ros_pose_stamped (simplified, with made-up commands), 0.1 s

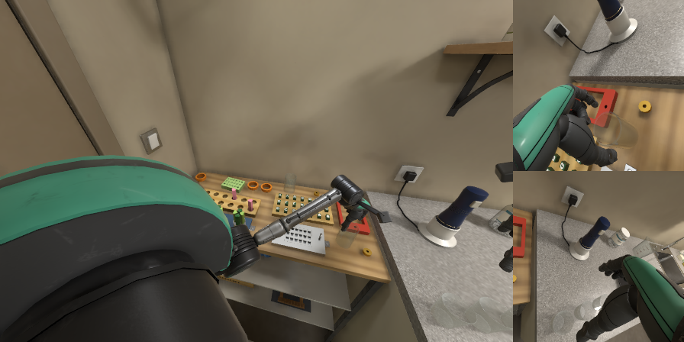R 562 -92 300, 0 0 -100, 100 0 0, 96, tips 15 -12 123, 21 106 124, 4 106 125, -13 107 122, -28 104 102. L 573 162 113, 0 0 -100, -99 15 0, 52, tips 15 -1 124, 15 -93 126, 6 -44 74, -10 -41 66, -22 -39 59. Base. Head 51 34. Camera 59 69 612, 52 64 -57, 78 -63 0
right_pose: {position: {x: 0.5615, y: -0.0921, z: 0.3004}, orientation: {x: 0.707, y: 0.707, z: 0.000, w: 0.000}}
right_gripper: {position: 0.0960}
right_thumb: {thumb_x: 0.0149, thumb_y: -0.0120, thumb_z: 0.1231}
right_index: {index_x: 0.0211, index_y: 0.1056, index_z: 0.1242}
right_middle: {middle_x: 0.0039, middle_y: 0.1063, middle_z: 0.1253}
right_ring: {ring_x: -0.0125, ring_y: 0.1067, ring_z: 0.1216}
right_little: {little_x: -0.0282, little_y: 0.1044, little_z: 0.1022}
left_pose: {position: {x: 0.5734, y: 0.1620, z: 0.1129}, orientation: {x: -0.652, y: 0.758, z: 0.000, w: 0.003}}
left_gripper: {position: 0.0523}
left_thumb: {thumb_x: 0.0147, thumb_y: -0.0007, thumb_z: 0.1239}
left_index: {index_x: 0.0149, index_y: -0.0926, index_z: 0.1257}
left_middle: {middle_x: 0.0060, middle_y: -0.0435, middle_z: 0.0744}
left_ring: {ring_x: -0.0099, ring_y: -0.0405, ring_z: 0.0657}
left_little: {little_x: -0.0216, little_y: -0.0393, little_z: 0.0593}
base: {forward: 0.0000, left: 0.0000, turn_left: 0.000}
head: {pan: 0.888, tilt: 0.599}

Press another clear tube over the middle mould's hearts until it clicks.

right_pose: {position: {x: 0.5618, y: -0.0925, z: 0.3001}, orientation: {x: 0.707, y: 0.707, z: 0.000, w: 0.000}}
left_pose: {position: {x: 0.5722, y: 0.1623, z: 0.0970}, orientation: {x: -0.652, y: 0.758, z: -0.005, w: -0.001}}
left_gripper: {position: 0.0464}
left_thumb: {thumb_x: 0.0147, thumb_y: -0.0067, thumb_z: 0.1249}
left_index: {index_x: 0.0149, index_y: -0.0901, index_z: 0.1257}
left_middle: {middle_x: 0.0061, middle_y: -0.0435, middle_z: 0.0745}
left_ring: {ring_x: -0.0099, ring_y: -0.0405, ring_z: 0.0651}
left_little: {little_x: -0.0214, little_y: -0.0393, little_z: 0.0594}
head: {pan: 0.886, tilt: 0.600}
